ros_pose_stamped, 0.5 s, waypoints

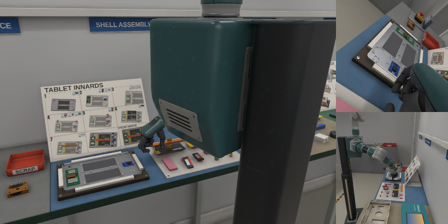R 445 -110 39, 1 0 -100, 25 97 1, 10, tips 18 29 107, 18 64 108, 6 43 74, -10 40 66, -22 39 60. Base. Camera -290 382 530, 74 -57 -35, -61 -79 0
pose: {position: {x: 0.4447, y: -0.1102, z: 0.0388}, orientation: {x: 0.127, y: 0.992, z: 0.003, w: 0.003}}
gripper: {position: 0.0095}
thumb: {thumb_x: 0.0175, thumb_y: 0.0294, thumb_z: 0.1066}
index: {index_x: 0.0178, index_y: 0.0644, index_z: 0.1078}
middle: {middle_x: 0.0065, middle_y: 0.0434, middle_z: 0.0744}
ring: {ring_x: -0.0097, ring_y: 0.0402, ring_z: 0.0663}
little: {little_x: -0.0217, little_y: 0.0391, little_z: 0.0600}
base: {forward: 0.0000, left: 0.0000, turn_left: 0.000}

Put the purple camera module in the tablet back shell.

pose: {position: {x: 0.3797, y: -0.2996, z: 0.0383}, orientation: {x: 0.126, y: 0.992, z: 0.001, w: 0.001}}
gripper: {position: 0.0097}
thumb: {thumb_x: 0.0173, thumb_y: 0.0290, thumb_z: 0.1068}
index: {index_x: 0.0178, index_y: 0.0645, index_z: 0.1079}
middle: {middle_x: 0.0065, middle_y: 0.0434, middle_z: 0.0745}
ring: {ring_x: -0.0098, ring_y: 0.0402, ring_z: 0.0663}
little: {little_x: -0.0214, little_y: 0.0384, little_z: 0.0593}
base: {forward: -0.0002, left: -0.0001, turn_left: 0.000}
